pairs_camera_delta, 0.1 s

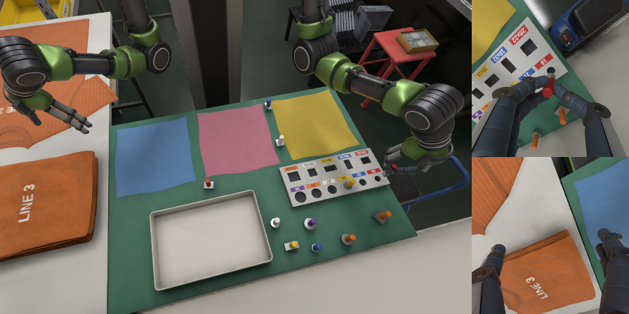R -503 -95 676, 0 46 89, 99 11 -5, 126, tips 0 -75 146, 12 74 147, -12 74 147. L 448 31 663, -3 43 90, 87 46 -19, 3, tips 0 11 145, 12 -10 146, -12 -7 146. Base. Camera 707, 0 -46 -89

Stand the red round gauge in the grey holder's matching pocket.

R: position x=+0 y=+0 z=+0 rotation rx=+0.1 ry=+0.0 rz=+0.0 | L: position x=+2 y=+10 z=+22 rotation rx=-0.1 ry=+0.2 rz=-0.1 grip=-3 thumb thumb_x=+0 thumb_y=-8 thumb_z=-4 index index_x=+0 index_y=+9 index_z=-4 middle middle_x=+0 middle_y=+7 middle_z=-3 | base forward=+0 left=+0 turn_left=+0.0
